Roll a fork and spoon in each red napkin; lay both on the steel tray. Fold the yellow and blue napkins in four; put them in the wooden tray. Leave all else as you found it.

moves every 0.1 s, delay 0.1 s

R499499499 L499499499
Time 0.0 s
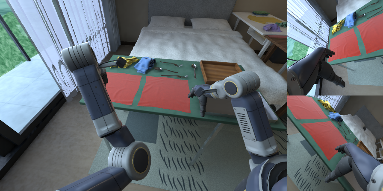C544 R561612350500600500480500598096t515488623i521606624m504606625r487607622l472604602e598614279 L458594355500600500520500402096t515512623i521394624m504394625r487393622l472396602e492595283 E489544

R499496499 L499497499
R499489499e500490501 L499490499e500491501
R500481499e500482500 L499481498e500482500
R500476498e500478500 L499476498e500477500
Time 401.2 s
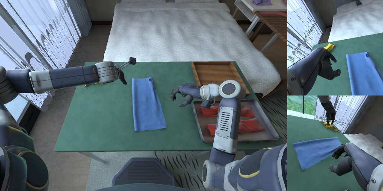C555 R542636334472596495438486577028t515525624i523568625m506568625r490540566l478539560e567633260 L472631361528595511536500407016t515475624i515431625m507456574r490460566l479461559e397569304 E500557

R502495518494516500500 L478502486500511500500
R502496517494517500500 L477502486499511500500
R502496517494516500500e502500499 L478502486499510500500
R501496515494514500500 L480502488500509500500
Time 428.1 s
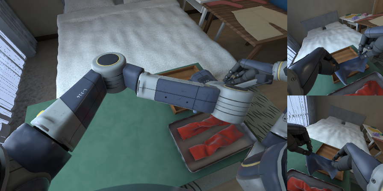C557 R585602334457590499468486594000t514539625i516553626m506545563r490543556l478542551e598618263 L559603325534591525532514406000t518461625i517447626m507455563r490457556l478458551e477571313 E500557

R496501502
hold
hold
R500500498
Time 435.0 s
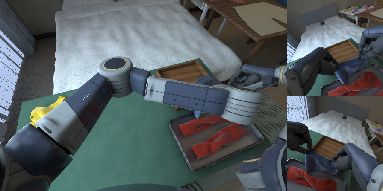C557 R589606330462592494467493594000t514539625i516553626m506545563r490543556l478542551e603615257 L563606322533593519533507406000t518461625i517447626m507455563r490457556l478458551e482573310 E500557

R495502511 L495502511499500500500
R494502515499500499500 L494502514
R493502518 L492503518499500499500
R493503520 L492503520499500499500
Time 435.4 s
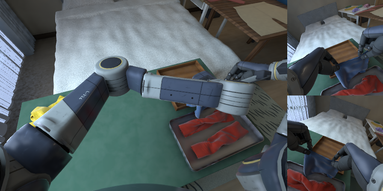C557 R587607337463593492467495594000t514539625i516553626m506545563r490543556l478542551e604614261 L561607328533593517533506406000t518461625i517447626m507455563r490457556l478458551e478573312 E500557

R493504521499500500500 L492503521499500499500e488495506
R493504520499500499500 L492504521499500499500
R492506520 L492506520
R492508519 L492509518499500500500
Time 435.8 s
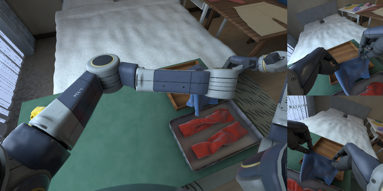C557 R584609346464593491467496594000t514539625i516553626m506545563r490543556l478542551e604611267 L558609337534593515532504405000t518460625i517447626m507455563r490457556l478458551e472574314 E500557

R493510518500500500500 L492510518
R494512517 L493512517
R494514517e500496509 L493513517
R493514517 L493514517t499485494i502515494
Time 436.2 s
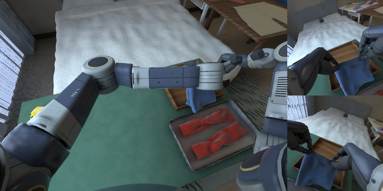C557 R581614354463593491467497594000t514538625i516553626m506545563r490543556l478542551e603611271 L556614345534593515533503406000t518460625i517447626m507455563r490457556l478458551e469576314 E500557

R493513516 L493514516t499483494i502517493
R493513516 L492514517t499480492i503520491
R494514517 L493513517t500478491i504522490e494501501
R494514517 L493514516t501476489i505524488e495500501
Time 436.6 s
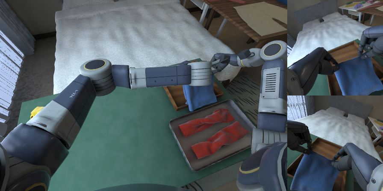C557 R579620362463593491467496594000t514538625i516553626m506545563r490543556l478542551e601610274 L553620353534593515533503405000t518460625i517447626m507455563r490457556l478458551e466579314 E500557

R493514516 L493515515t501473488i505527487e495501501
R493515515 L493515515
R494515515 L493515516t501474488
R494515515 L493515516
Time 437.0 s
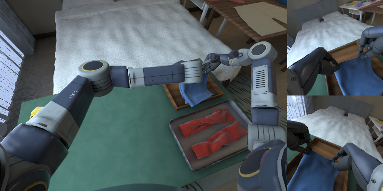C557 R576626369463593491467497594000t514538625i516553626m506545563r490543556l478542551e599610278 L550626360534593515533503405000t517460625i517448626m507455563r490457556l478458551e464581314 E500557

R494515516 L493515515t501473488
R494515516 L493515515
R494515515 L493515515t501475489i505524488
R495516515 L493516515t501473488i505526487
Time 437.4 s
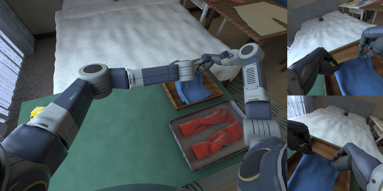C557 R574633376463593491467497594000t514538625i516553626m506545563r490543556l478542551e596609283 L548633367534593515533503406000t517460625i517448626m507455563r490457556l478458551e463583314 E500557

R495516515 L493516515
R494515515t503516495i503483494 L493516514
R495513513t503519493i504480492 L494514513e502499500
R496512511t503521492i503477490 L495512511
